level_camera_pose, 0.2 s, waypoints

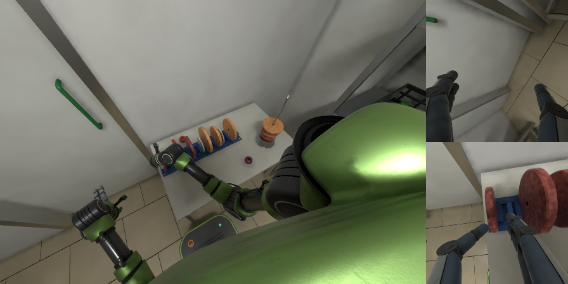R -292 728 375, -25 85 46, 89 2 45, 32, tips 0 -23 145, 12 26 157, -12 25 157. L -507 740 160, -54 64 55, 45 77 -45, 126, tips 0 75 145, 12 -74 147, -12 -74 147. Base. Head -29 56. Camera 922, 0 83 56, 100 0 0
R427682344475585546589502545032t500500500i500500500m500500500 L373685290446564555545577455126t500500500i500500500m500500500 B500500500 E500500

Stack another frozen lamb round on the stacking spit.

R420693347480587546589496546032m500499500
